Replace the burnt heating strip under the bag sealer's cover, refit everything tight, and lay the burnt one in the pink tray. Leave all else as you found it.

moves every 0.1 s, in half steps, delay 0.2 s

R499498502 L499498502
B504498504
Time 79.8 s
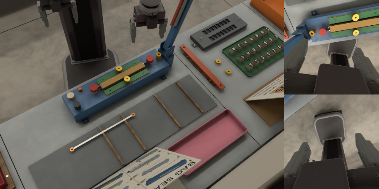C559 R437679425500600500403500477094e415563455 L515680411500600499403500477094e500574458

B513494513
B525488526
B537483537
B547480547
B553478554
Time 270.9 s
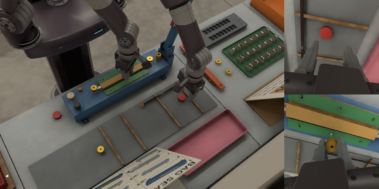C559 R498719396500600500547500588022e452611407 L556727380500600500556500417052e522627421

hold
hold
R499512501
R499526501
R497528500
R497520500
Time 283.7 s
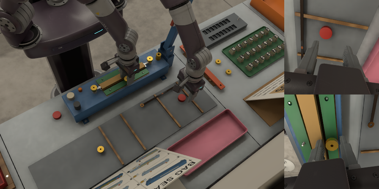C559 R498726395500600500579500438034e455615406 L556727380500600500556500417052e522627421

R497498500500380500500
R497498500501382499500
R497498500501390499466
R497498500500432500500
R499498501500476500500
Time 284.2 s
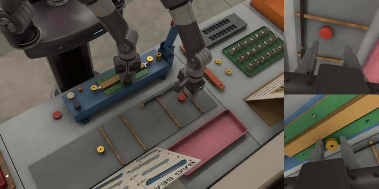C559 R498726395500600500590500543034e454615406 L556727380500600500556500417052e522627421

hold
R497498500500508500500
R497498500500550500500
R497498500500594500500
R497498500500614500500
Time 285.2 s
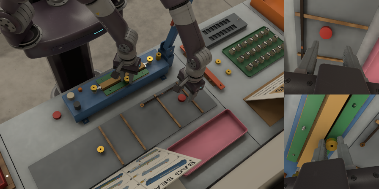C559 R498726395500600500588500452024e455615406 L556727380500600500556500417052e522627421

R497498500500618500500
R497498500500618500500
R497498500499620501500
R497498500499618501500
R497498500499618499500
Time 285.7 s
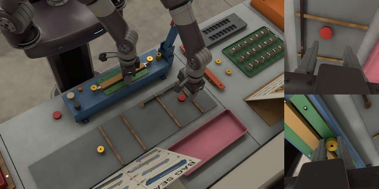C559 R498726395500600500496500400024e455615406 L556727380500600500556500417052e522627421

R497498500499618499500
R497498500500620500500
R497498500500618500500
R497498500499618501500
R497498500499618501500
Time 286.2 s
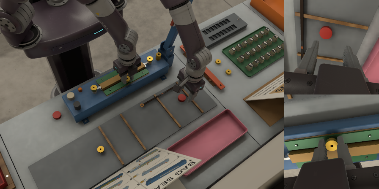C559 R498726395500600500409500459024e454615406 L556727380500600500556500417052e522627421

R497498500499620501500
R497498500499618501500
R497498500499618501500
R497498500500618500500
R497498500500618500500
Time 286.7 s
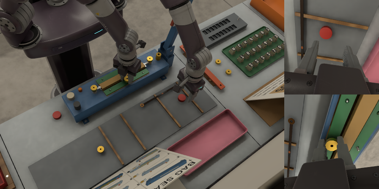C559 R498726395500600500423500564024e455615406 L556727380500600500556500417052e522627421

R497498500500612500500
R497498500500570500500
hold
R497498500500504500500
hold
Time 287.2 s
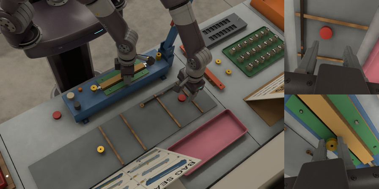C559 R498726395500600500498500600024e454615406 L556727380500600500556500417052e522627421

hold
R497498500500450500510
R497498500500400500500
R497498500500382500500
R499498501500382500500
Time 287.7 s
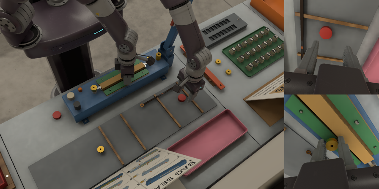C559 R498726395500600500474500597034e454615406 L556727380500600500556500417052e522627421

R499498501500382500500
R497498500500382500500
R497500500500382500500
R497500500500380500500
R497498500501380501500
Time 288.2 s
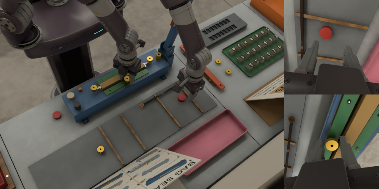C559 R498726395500600500402500520034e455615406 L556727380500600500556500417052e522627421

R497498500501382501500
R499498501501382499500
R499498501501380499500
R497498500500382500500
R497498500500382500500
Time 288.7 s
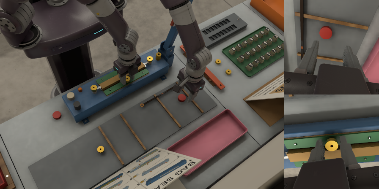C559 R498726395500600500439500420034e455615406 L556728380500600500556500417052e522627421

R497498500500382500500
R497498500500382500500
R497498500500382500500
R497498500500382500500
R497498500500382500500
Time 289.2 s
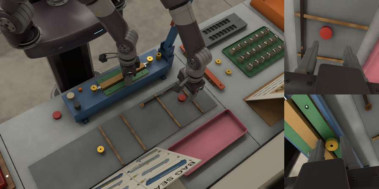C559 R498726395500600500545500411034e455615406 L556727380500600500556500417052e522627421

R499498501500380500500
R499498501500380500500
R497498500500382500500
R497498500501382499500
R497498500501390499466
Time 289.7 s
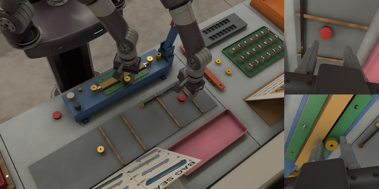C559 R498726395500600500600500501034e455615406 L556727380500600500556500417052e522627421

R497498500500432500500
R496500502500476500500
hold
R497500500500508500500
R497500500500550500500
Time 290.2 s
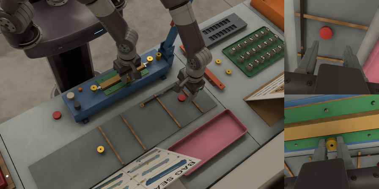C559 R498726395500600500580500560022e454615406 L556727380500600500556500417052e522627421

R497500500500594500500
R497500500500616500500
R497500500499618501500
R497500500499620501500
R497500500500620500500
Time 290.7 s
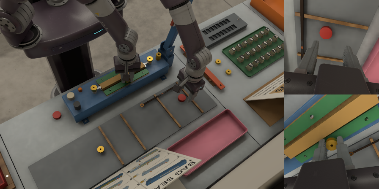C559 R498726395500600500600500495022e454615406 L556727380500600500556500417052e522627421

R497500500500620500500
R499500501500618500500
R499500501500618500500
R499500501499618501500
R497500500499620501500
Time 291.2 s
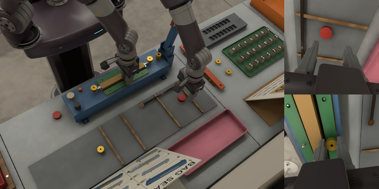C559 R498726395500600500541500409022e454615406 L556727380500600500556500417052e522627421

R497500500500620500500
R497500500499620499500
R497500500499618499500
R497500500499618499500
R497500500500620500500
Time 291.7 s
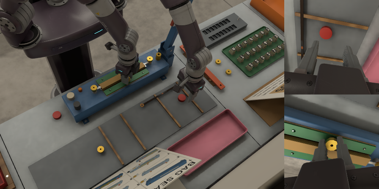C559 R498726396500600500436500423022e455615406 L556727380500600500556500417052e522627421

R497500500500618500500
R497500500499618501500
R497500500499620501500
R497500500499618501500
R497500500499618501500
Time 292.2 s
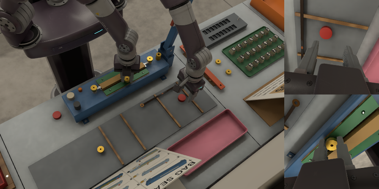C559 R498726396500600500403500524022e454615406 L556727380500600500556500417052e522627421

R497500500499620501500
R497500500499618501500
R497500500500610500500
R497500500500568500500
R497500500500524500500
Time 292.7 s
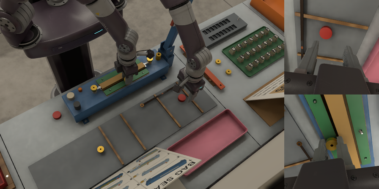C559 R498726395500600500478500598022e454615406 L556727380500600500556500417052e522627421

hold
hold
R497498500500452500511
R497498500500402500500
R497498500500382500500
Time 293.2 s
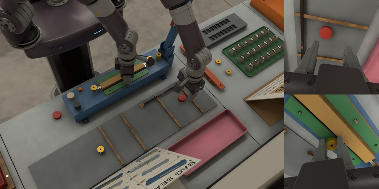C559 R498726395500600500494500600028e454616406 L556727380500600500556500417052e522627421

R497498500500382500500
R499498501500380500500
R499498501501382499500
R497498500501382499500
R497498500500382500500
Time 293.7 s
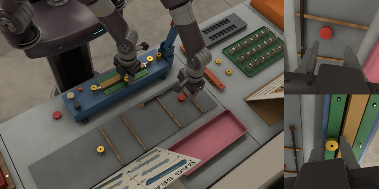C559 R498726396500600500409500540033e454615406 L556727380500600500556500417052e522627421

R497498500500382500500
R497500500500382500500
R497500500500382500500
R499498501501380501500
R499498501501380501500
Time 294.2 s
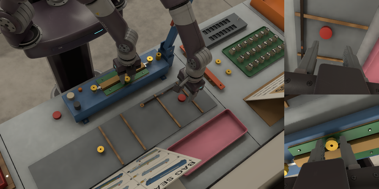C559 R498726395500600500423500436033e454615406 L556727380500600500556500417052e522627421

R497498500500382500500
R497498500500382500500
R497498500500382500500
R497498500501382499500
R497498500501380499500
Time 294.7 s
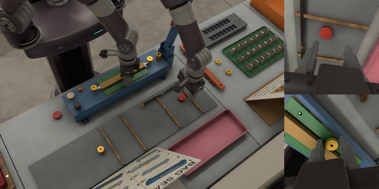C559 R498726395499600500523500403033e455616406 L556727380500600500556500417052e522627421

R497498500500382500500
R499498501500382500500
R499498501500382500500
R497498500500382500500
R497498500501380499500
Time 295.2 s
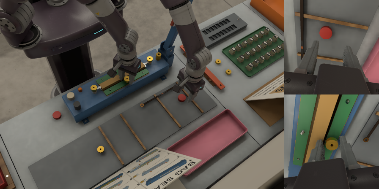C559 R498726395500600500597500478033e455615406 L556727380500600500556500417052e522627421

R497498500501390499466
R497500500500432500500
R499500501500476500500
R497500500500496500500
R497500500500508500500
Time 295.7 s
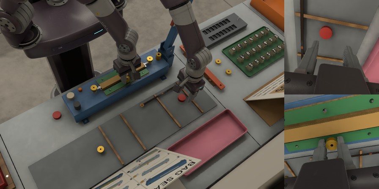C559 R498726395500600500580500560024e454615406 L556727380500600500556500417052e522627421

R497500500500550500500
R497500500499594499500
R497500500499614499500
R497500500500618500500
R497500500500618500500
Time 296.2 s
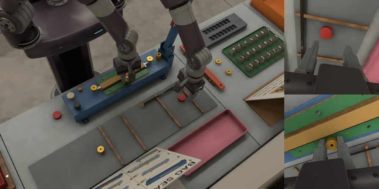C559 R498726395500600500598500517024e454615406 L556727380500600500556500417052e522627421

R497500500500620500500
R497500500500620500500
R497500500500618500500
R497500500500618500500
R497500500499618501500
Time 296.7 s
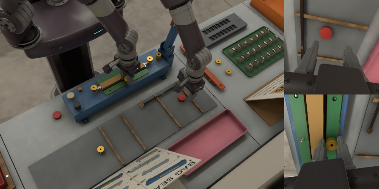C559 R498726395500600500559500419024e454615406 L556727380500600500556500417052e522627421

R497500500499618501500
R497500500499618499500
R497500500499620499500
R497500500499620501500
R497500500499618501500
